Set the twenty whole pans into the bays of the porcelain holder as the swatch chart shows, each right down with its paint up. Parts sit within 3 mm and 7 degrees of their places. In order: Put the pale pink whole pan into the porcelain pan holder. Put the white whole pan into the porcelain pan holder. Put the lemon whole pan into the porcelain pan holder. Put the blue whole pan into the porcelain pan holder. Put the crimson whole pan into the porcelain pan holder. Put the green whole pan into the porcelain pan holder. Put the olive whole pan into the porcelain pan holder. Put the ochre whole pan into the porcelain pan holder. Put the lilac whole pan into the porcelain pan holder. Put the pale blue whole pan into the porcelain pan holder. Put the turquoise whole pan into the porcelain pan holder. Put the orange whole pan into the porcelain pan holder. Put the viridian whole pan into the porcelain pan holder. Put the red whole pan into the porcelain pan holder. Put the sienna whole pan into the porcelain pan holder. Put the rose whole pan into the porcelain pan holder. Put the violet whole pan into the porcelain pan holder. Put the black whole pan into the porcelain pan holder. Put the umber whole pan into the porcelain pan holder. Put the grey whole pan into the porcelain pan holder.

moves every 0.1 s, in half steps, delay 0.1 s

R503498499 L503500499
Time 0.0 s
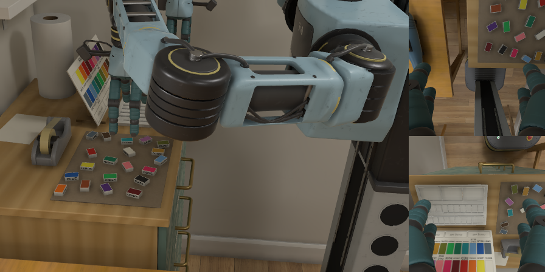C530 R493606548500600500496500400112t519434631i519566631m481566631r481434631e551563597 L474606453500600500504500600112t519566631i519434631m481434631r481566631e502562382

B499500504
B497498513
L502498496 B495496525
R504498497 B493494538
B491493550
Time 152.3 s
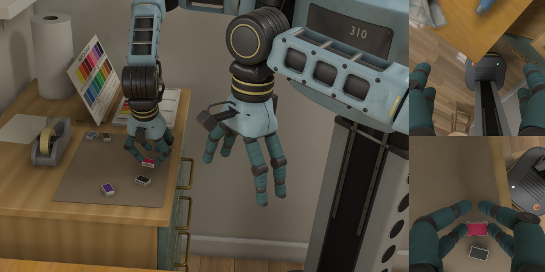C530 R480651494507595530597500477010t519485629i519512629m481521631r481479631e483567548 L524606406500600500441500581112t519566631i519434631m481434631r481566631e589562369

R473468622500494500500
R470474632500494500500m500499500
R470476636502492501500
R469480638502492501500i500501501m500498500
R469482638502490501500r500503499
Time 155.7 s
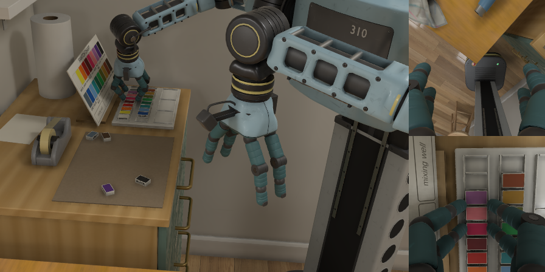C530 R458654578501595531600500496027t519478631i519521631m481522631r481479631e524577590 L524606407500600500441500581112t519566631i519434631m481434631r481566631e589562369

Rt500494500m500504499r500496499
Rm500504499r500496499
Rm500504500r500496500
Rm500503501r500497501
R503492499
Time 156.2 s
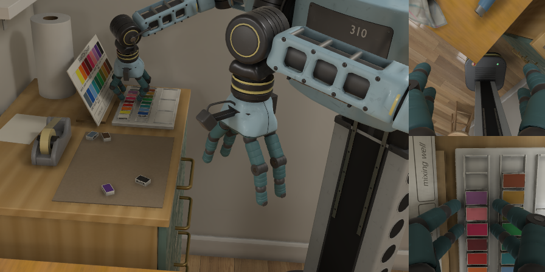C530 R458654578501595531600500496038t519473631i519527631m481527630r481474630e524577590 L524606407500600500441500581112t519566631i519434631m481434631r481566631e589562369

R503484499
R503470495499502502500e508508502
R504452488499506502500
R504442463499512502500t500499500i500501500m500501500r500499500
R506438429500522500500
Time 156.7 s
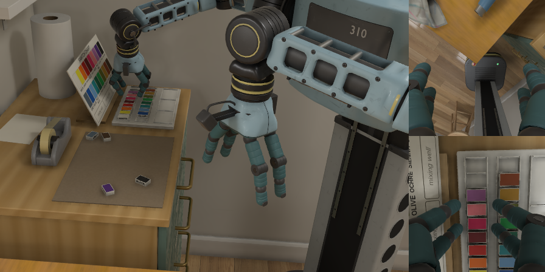C530 R458648576501595531600501493039t519472631i519527631m481528631r481472631e526578590 L524606407500600500441500581112t519566631i519434631m481434631r481566631e589562369

R507448393501530498500
R509466369501538498500
R508482357501542498500
R510494354498544499500
R510500354498542499500
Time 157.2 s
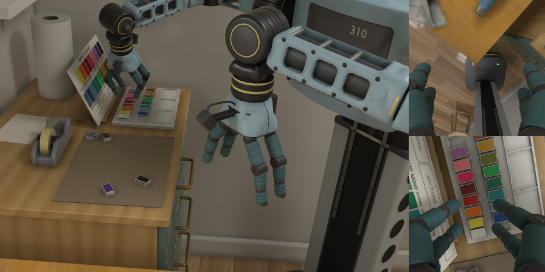C530 R459641551509595530595501469040t519472631i519528631m481529631r481472631e512574584 L524606407500600500441500581112t519566631i519434631m481434631r481566631e589562369

R510506354498540499500
R509508351498538499500
R509508351498538499500e412468405
R509508351498536499500e419470398
R509508351498536499500e425472390
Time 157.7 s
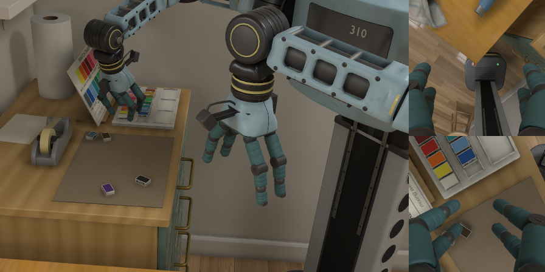C530 R461643521517595526583501445040t519472631i519528631m481529631r481472631e494568567 L524606407500600500441500581112t519566631i519434631m481434631r481566631e589562369

R508510353498536499500
R507510352497536501500
R508512353497536501500
R509512351497536501500
R509512355497534501500
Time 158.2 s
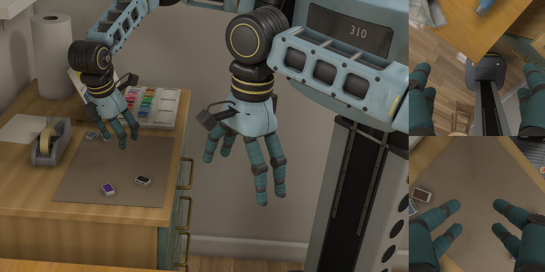C530 R462645491523595522567501426040t519472631i519528631m481529631r481472631e482566544 L524606407500600500441500581112t519566631i519434631m481434631r481566631e589562369

R507514363497534501500
R506516383497530501500
R505518410497526501500
R504516441497518501500
hold
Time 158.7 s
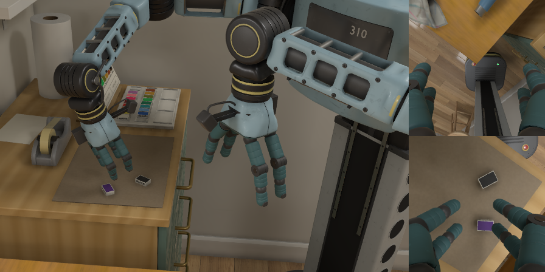C530 R463649469526595516551500414040t519472631i519528631m481529631r481472631e480569525 L524606406500600500441500581112t519566631i519434631m481434631r481566631e589562369

hold
hold
hold
hold
R503510499500502500500
R504520497
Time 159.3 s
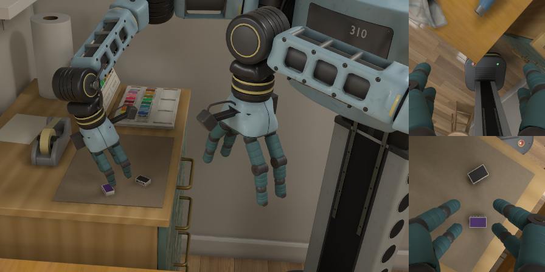C530 R463649467526595515550500413040t519472631i519528631m481529631r481472631e480570524 L524606406500600500441500581112t519566631i519434631m481434631r481566631e589562369

R504532497
R503536499
R502532501
R502524501
hold
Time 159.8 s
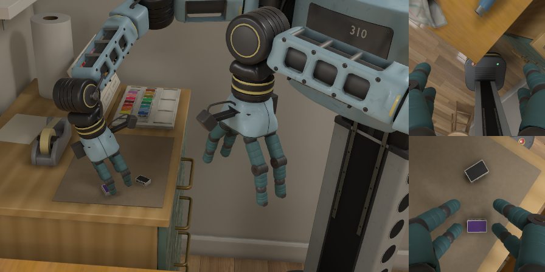C530 R464656467527595515549500413040t519472631i519528631m481529631r481472631e480573522 L524606406500600500441500581112t519566631i519434631m481434631r481566631e589562369

hold
hold
Rt500505500i500494500m500495500r500505500
hold
Rt500505500m500495500r500505500
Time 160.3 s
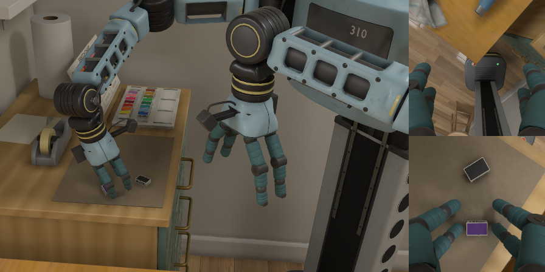C530 R464657467527595515549500413033t519475631i519525631m481526631r481475631e480573522 L524606406500600500441500581112t519566631i519434631m481434631r481566631e589562369

Rt500505500i500494500m500495500r500505500
Rt500505500m500495500r500505500
Rt500501499i500497499m500497499r500503499
Rt500503499i500493498m500492498r500507498
Rt500506498i500488496m500487496r500513496
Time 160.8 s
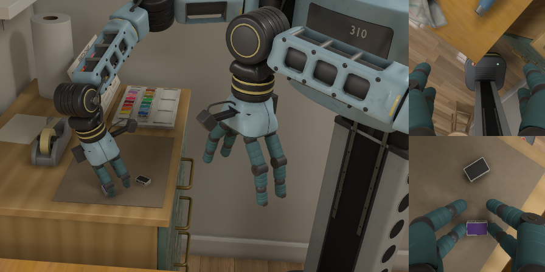C530 R464657467527595515549500413022t519480630i519518631m481522631r481479631e480573522 L524606406500600500441500581112t519566631i519434631m481434631r481566631e589562369

Rt500509497i500486494m500484494r500516494
Ri500489496
R502496501t500502499i500496498m500486495r500514495
R503476504500498500500t500493504i500512505m500498501r500502501
R502454513500494500500t500491504i500515505m500500501r500500501
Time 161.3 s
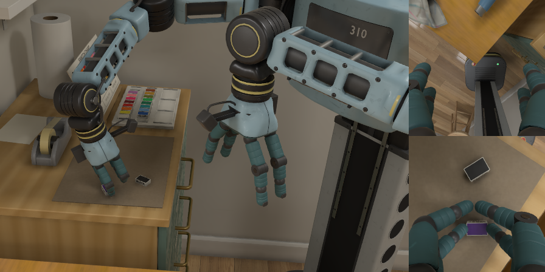C530 R464656467527595515549500413005t519487629i519507627m481521631r481479631e480573522 L524606406500600500441500581112t519566631i519434631m481434631r481566631e589562369

R502436542500488500500e498460542 Le496500503
R502432576500482500500m500498500
R502444607500474500500t500499500
R500460627501470498500m500497499r500502499
R501476639503464499500r500503499
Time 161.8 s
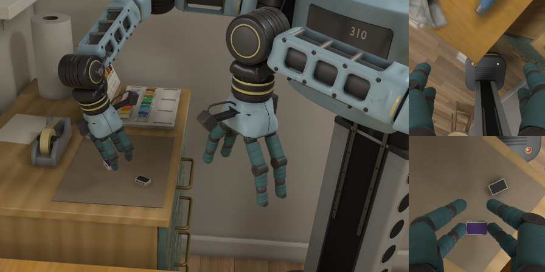C530 R463644482524595518560500420024t519479631i519520631m481522632r481478632e481565538 L524606407500600500441500581112t519566631i519434631m481434631r481566631e590562369

R501486643503464499500
R500492645503464499500m500497499
R500496645503466499500
R501498643501466498500r500503499
R501500643503468499500m500497499r500504499
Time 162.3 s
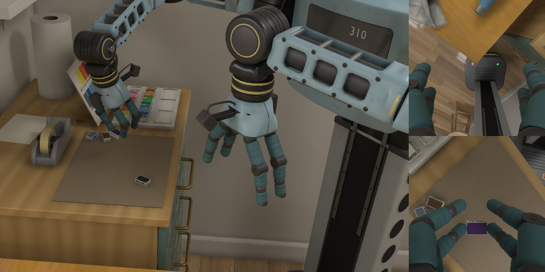C530 R462642511519595523578500437024t519479631i519520631m481521632r481478632e490566561 L524606407500600500441500581112t519566631i519434631m481434631r481566631e590562369

R502502644503470499500
R501504646502470501500
R500506645502470501500m500496498
R500506645502470501500
R500508645503470499500r500505498
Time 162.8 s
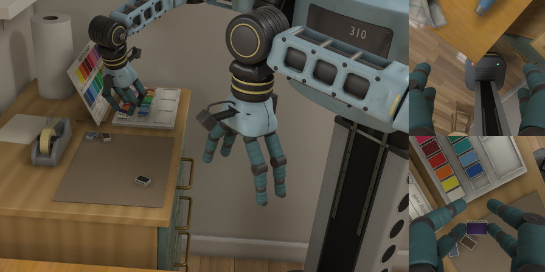C530 R461643540513596526589500455024t519479631i519520631m481521631r481478631e506573580 L524606407500600500441500581112t519566631i519434631m481434631r481566631e589562369

R501508646503470499500e584532551
R501508646502470501500m500496499
R501510643502470501500
R500512645504468502500m500495499
R501514643504468502500e565514523
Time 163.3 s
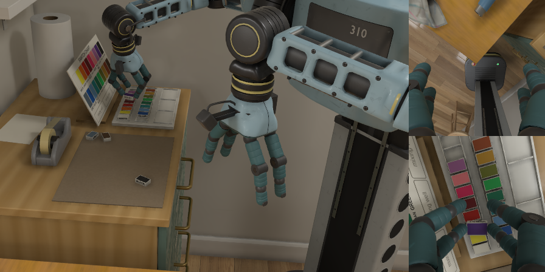C530 R460645570508596529597500475024t519479631i519520631m481522631r481479631e523578589 L524606407500600500441500581112t519566631i519434631m481434631r481566631e590562369

R500518636504470502500r500505499e556510519
R502520624502472501500e545510513
R502524598502476501500m500494499
R501522571502480501500
R501516541
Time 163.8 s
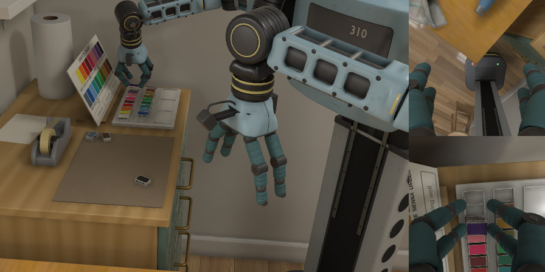C530 R459650593502595530600500493024t519479631i519520631m481521631r481479631e531579592 L524606407500600500441500581112t519566631i519434631m481434631r481566631e590562369

R502508522502492501500m500494499
R502502508
Rr500506499
Rm500494499
hold
R501500498502502501500
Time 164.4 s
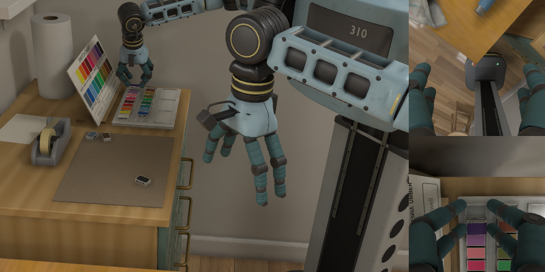C530 R459651595501595530600500497024t519479631i519520631m481521631r481479631e532579592 L524606407500600500441500581112t519566631i519434631m481434631r481566631e590562369

R499504497
R500508496
R501510498501502498500
R503512499
R503512499
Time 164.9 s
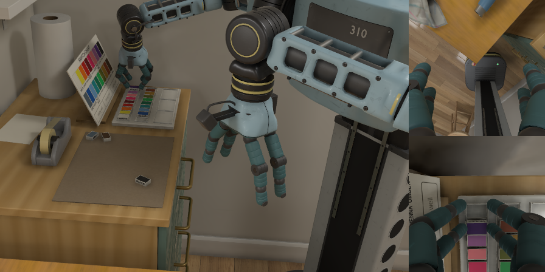C530 R459653595502595531600500495024t519479631i519520631m481521632r481479631e531579592 L524606407500600500441500581112t519566631i519434631m481434631r481566631e589562369

R503510499m500493498r500507498
hold
hold
hold
Rt500493500i500507500m500501499r500499499
Rm500503498r500498499
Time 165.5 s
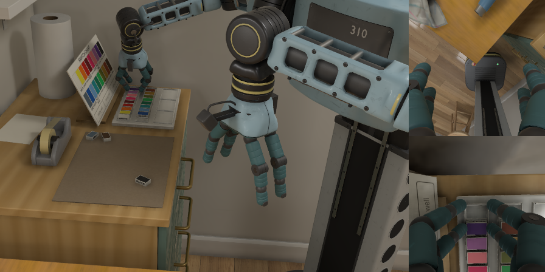C530 R459654595502595531600500495025t519479631i519520631m481521631r481479631e530579592 L524606407500600500441500581112t519566631i519434631m481434631r481566631e589562369

Rm500504498r500497499
Ri500503500m500504499r500497500
Rm500504501r500496500
hold
R503494499r500497501
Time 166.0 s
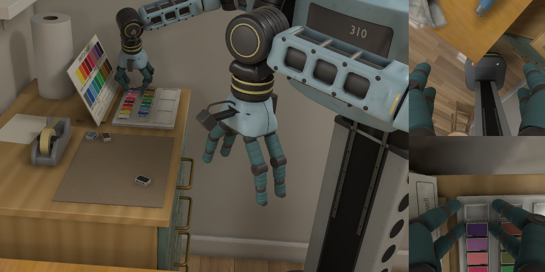C530 R459654595502595531600500495038t519473631i519527631m481526630r481475630e530579592 L524606407500600500441500581112t519566631i519434631m481434631r481566631e589562369

R503486499
R503474495499500502500
R506464485499502502500
R510462460499504502500t500499500i500501500m500501500r500499500e506504501
R516464427500508500500e498504499
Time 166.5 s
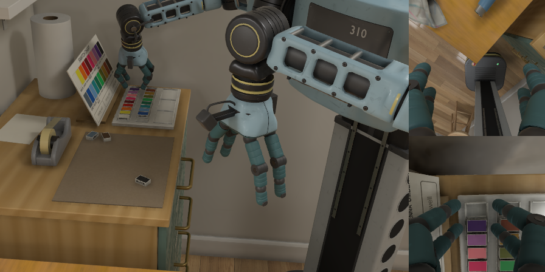C530 R459650594501595531600500495038t519472631i519527631m481527631r481473631e532579592 L524606407500600500441500581112t519566631i519434631m481434631r481566631e590562369

R521470398500510500500e488504496
R523476376500510500500i500501500m500501500e472500492
R526480366500512500500e461496488
R526484362500512500500e449494484
R528486363499514497500
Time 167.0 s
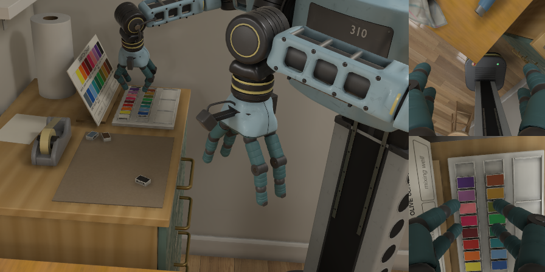C530 R463645572503595531599501488040t519472631i519528631m481528631r481472631e527579591 L524606407500600500441500581112t519566631i519434631m481434631r481566631e589562369

R528488363499514497500
R529490361498518499500
R529494361498522499500
R529498361498526499500
R529502361498526499500
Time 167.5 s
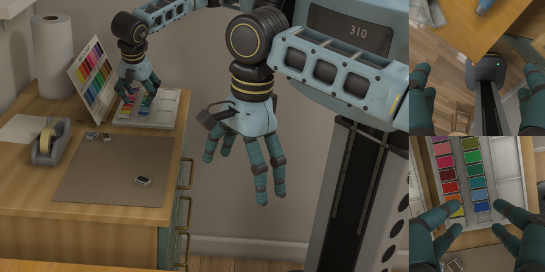C530 R468643544506595531597501476040t519472631i519528631m481528631r481472631e511574583 L524606407500600500441500581112t519566631i519434631m481434631r481566631e589562369

R529504361498524499500
R530506359498522499500
R528506358498518499500
R527508360498516499500
R527510360498514499500
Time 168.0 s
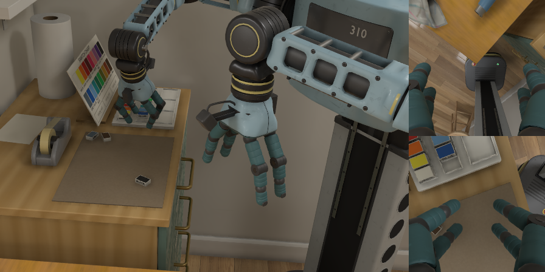C530 R473644515511595530592501462040t519472631i519528631m481528631r481472631e492568565 L524606407500600500441500581112t519566631i519434631m481434631r481566631e589562369

R527512360498514499500
R527514365498512499500
R525514373496512500500
R524516392497510501500e472504399
R518518415497508501500e482504415
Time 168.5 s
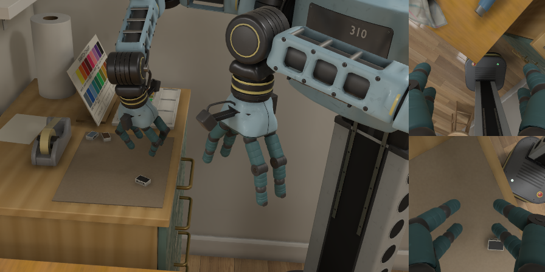C530 R478647488514595528589501454040t519472631i519528631m481528631r481472631e482568542 L524606406500600500441500581112t519566631i519434631m481434631r481566631e589562369

R514516444497506501500
hold
R504504488
hold
hold
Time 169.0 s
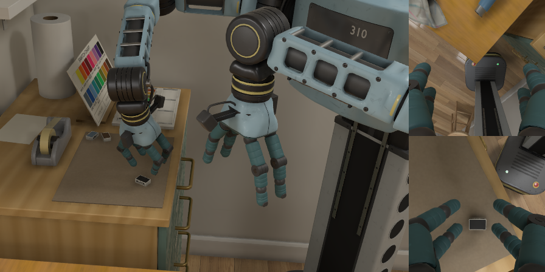C530 R480650479515595527587501451040t519472631i519528631m481528631r481472631e480568535 L524606407500600500441500581112t519566631i519434631m481434631r481566631e590562369

hold
R501508498500502500500
R501518498501502498500
R501530498
R501534498
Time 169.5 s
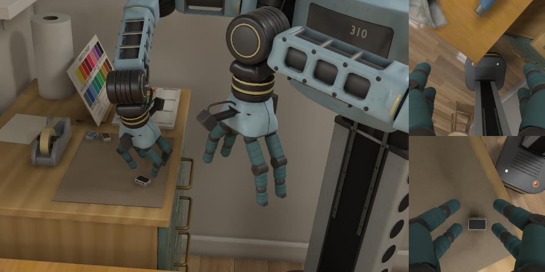C530 R480652478516595527587500450040t519472631i519528631m481528631r481472631e480569534 L524606407500600500441500581112t519566631i519434631m481434631r481566631e590562369

R502530501
R500522500
hold
hold
hold
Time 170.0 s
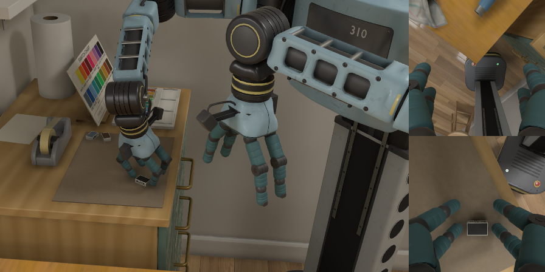C530 R480657478516595527587500450040t519472631i519528631m481528631r481472631e480571532 L524606407500600500441500581112t519566631i519434631m481434631r481566631e590562369

Rt500506500i500495500m500495500r500505500
hold
Rt500506500r500505500
Rt500505500i500495500m500495500r500505500
Ri500495500m500495500r500505500
hold
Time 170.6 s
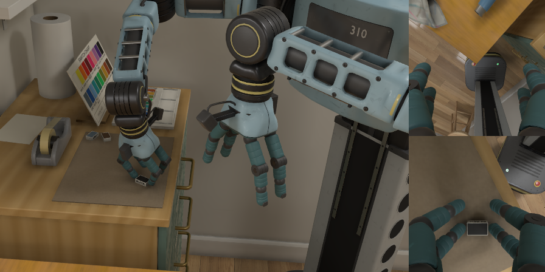C530 R480657478516595527587500450027t519479631i519522631m481523631r481478631e480571532 L524606407500600500441500581112t519566631i519434631m481434631r481566631e590562369

Rt500503499i500496499m500496499r500505499
Rt500506497i500493497m500491497r500510496
R504496502t500501500i500499500m500496500r500503499
R502482505t500498501r500503500
R500466513500498500500t500495502i500504502m500498500r500501500
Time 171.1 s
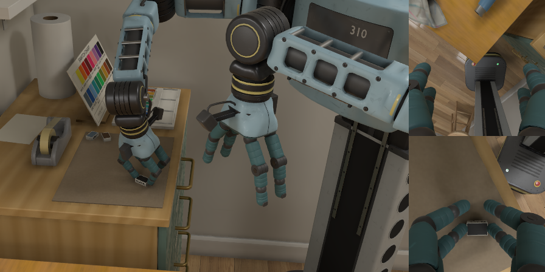C530 R480656479516595527587500450018t519483631i519517630m481522632r481479631e480571533 L524606406500600500441500581112t519566631i519434631m481434631r481566631e590562369

R495460538500494500500t500497500m500497499r500502500
R492464570500492500500t500498500
R486470602500490500500r500503499
R483476620500490500500i500501500m500497499
R481480633500488500500
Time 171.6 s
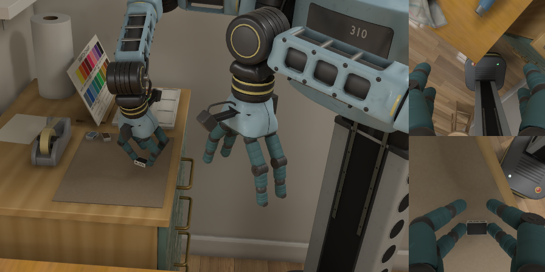C530 R477649493514595527589500454024t519480631i519520631m481522631r481478632e483568548 L524606407500600500441500581112t519566631i519434631m481434631r481566631e590562369

R482482636500488500500m500496499
R483486638501488498500r500504499
R481486637503486499500
R481488637503486499500
R481488637502484501500
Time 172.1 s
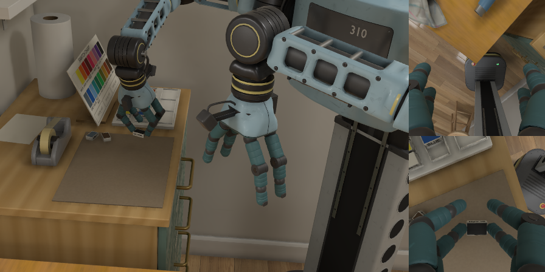C530 R473646521512595528593499463025t519479631i519521631m481522631r481478631e497570572 L524606407500600500441500581112t519566631i519434631m481434631r481566631e590562369

R480490639502478501500m500495499
R480492639502472501500r500505499e594526571
R480494639504472502500e592526561
R480498639502476501500e589526550
R480500639502480501500r500505498e581522539
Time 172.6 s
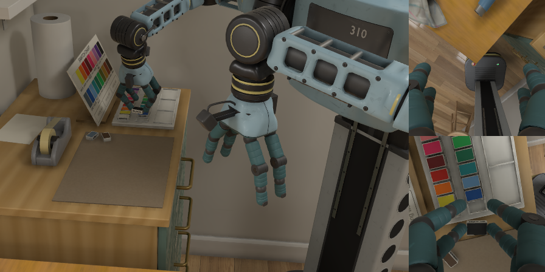C530 R468645549507595529598499479025t519479631i519521631m481521631r481479631e516575587 L524606407500600500441500581112t519566631i519434631m481434631r481566631e589562369

R480502639502482501500m500495498e573518530
R480502639504484502500e565514523
R480502639504486502500r500505498
R480506639504488502500
R480508639502488501500r500506499
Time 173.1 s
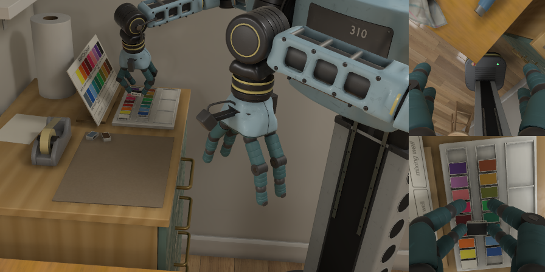C530 R463646577504595530599499489025t519479631i519521631m481521631r481479631e530578592 L524606407500600500441500581112t519566631i519434631m481434631r481566631e589562369

R482512631502490501500m500494499e524502506
R484516619502490501500
R488522591504492502500
R491524563504492502500
R495518536
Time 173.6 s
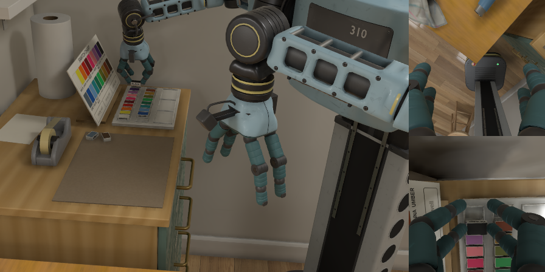C530 R460650599502595530600499496025t519479631i519521631m481521631r481479631e532578592 L524606407500600500441500581112t519566631i519434631m481434631r481566631e590562369

hold
R501502507
hold
Rm500493498
Rr500507498
R503500499
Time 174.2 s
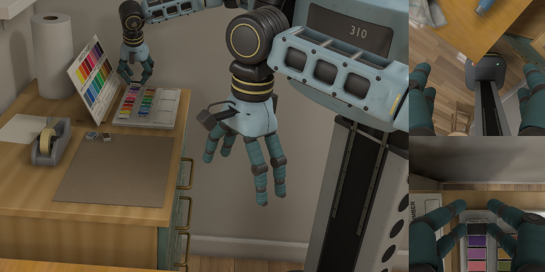C530 R459651601501595531600500497025t519479631i519521631m481521631r481479631e532578592 L524606407500600500441500581112t519566631i519434631m481434631r481566631e590562369

R502504496499502502500
R503508495
R502510496
R503512499
R503512499
R503510499
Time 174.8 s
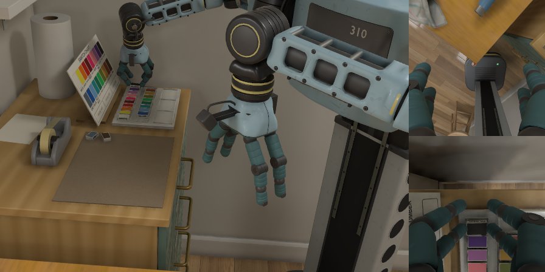C530 R459653601501595531600500496025t519479631i519521631m481521631r481479631e531578592 L524606407500600500441500581112t519566631i519434631m481434631r481566631e589562369

Rm500492498
hold
hold
hold
Rt500499500i500501500m500494498
Rt500492500i500508500m500501499r500499499
